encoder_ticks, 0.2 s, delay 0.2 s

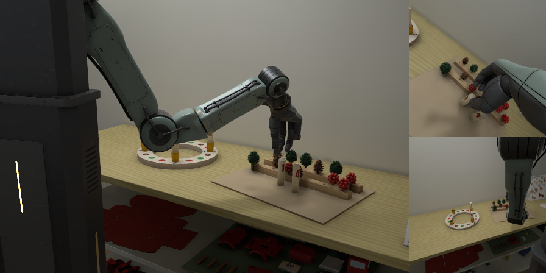R joints 62 21 97 26 -88 -38, 442 -464 133, 3 0 -100, 95 -32 3, 32, tips 19 31 149, 31 81 150, 8 82 150, -13 48 79. Torso joints 647. Base. Camera -813 -559 506, 93 26 -26, 27 -96 1
2756,2283,3152,2341,1048,1621,32,19,31,149,31,81,150,8,82,150,-13,48,79,647,0,0,2048

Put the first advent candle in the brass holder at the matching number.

2760,2280,3133,2345,1071,1605,32,19,30,149,31,81,150,8,82,150,-13,48,79,647,0,0,2048
